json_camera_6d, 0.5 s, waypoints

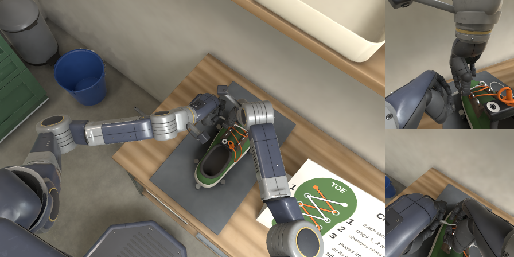R 109 -25 986, -44 44 79, 47 -64 61, 4, tips 17 33 107, 18 61 108, 6 43 74, -10 40 66, -22 39 59. L 86 -41 991, 44 28 85, -52 85 0, 0, tips 17 -37 106, 19 -53 108, 7 -44 67, -10 -41 61, -21 -40 55. Base. Camera 1011, 6 -37 -93
{"right": {"position": [0.109, -0.025, 0.986], "rotation": [-0.768, -0.636, -0.072, 0.469, -0.636, 0.613], "gripper": 0.004, "thumb": [0.017, 0.033, 0.107], "index": [0.018, 0.061, 0.108], "middle": [0.006, 0.043, 0.074], "ring": [-0.010, 0.040, 0.066], "little": [-0.022, 0.039, 0.059]}, "left": {"position": [0.086, -0.041, 0.991], "rotation": [0.727, 0.444, -0.524, -0.523, 0.852, -0.004], "gripper": 0.000, "thumb": [0.017, -0.037, 0.106], "index": [0.019, -0.053, 0.108], "middle": [0.007, -0.044, 0.067], "ring": [-0.010, -0.041, 0.061], "little": [-0.021, -0.040, 0.055]}, "base": [0.000, 0.000, 0.000]}

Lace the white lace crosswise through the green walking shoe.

{"right": {"position": [0.101, -0.026, 0.991], "rotation": [-0.771, -0.632, -0.082, 0.459, -0.640, 0.616], "gripper": 0.001, "thumb": [0.017, 0.037, 0.107], "index": [0.018, 0.052, 0.108], "middle": [0.006, 0.043, 0.074], "ring": [-0.010, 0.040, 0.066], "little": [-0.021, 0.040, 0.059]}, "left": {"position": [0.085, -0.041, 0.992], "rotation": [0.727, 0.444, -0.524, -0.523, 0.852, -0.005], "gripper": 0.000, "thumb": [0.017, -0.040, 0.105], "index": [0.020, -0.050, 0.107], "middle": [0.007, -0.044, 0.068], "ring": [-0.010, -0.041, 0.061], "little": [-0.022, -0.040, 0.054]}, "base": [0.000, 0.000, 0.000]}
